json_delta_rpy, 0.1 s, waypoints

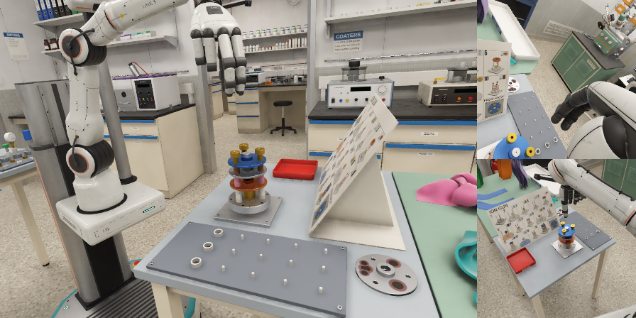R 585 172 326, 0 0 -100, 80 -60 0, 90, tips 21 11 177, 34 122 178, 9 122 178, -14 57 94, -30 55 85. Base. Camera 1050 -327 373, -64 70 -33, 75 65 -7

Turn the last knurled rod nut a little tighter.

{"done": true}
